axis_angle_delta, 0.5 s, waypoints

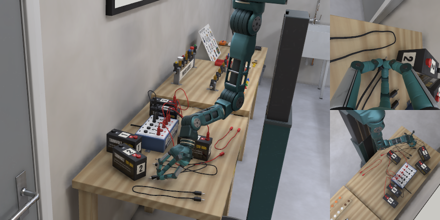R 299 361 42, 58 33 -74, 75 -57 33, 5, tips 0 -14 151, 3 2 150, -13 7 151. Base. Camera -56 1632 888, 25 -89 -39, -95 -30 6

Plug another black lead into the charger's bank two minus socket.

position: 0.4 -2.4 5.1; rotation: 0.29 0.84 -0.46 15.3; gripper: 0.0; thumb: -0.1 0.8 -0.4; index: -0.1 -0.1 0.0; middle: 0.8 -0.9 -0.5
base: 0.0 0.0 0.0
